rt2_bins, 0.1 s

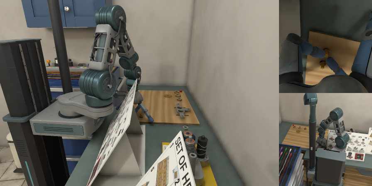R 320 154 818, 0 0 -100, 50 86 0, 11, tips 0 -15 127, 124 0 138, 0 15 127, -124 0 138. Base. Camera 447 -700 1292, -10 93 -36, 99 11 0

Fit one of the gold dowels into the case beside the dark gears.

0 128 128 128 128 128 128 250 128 130 128 128 128 128 128 127 128 128 128 128 128 128 128
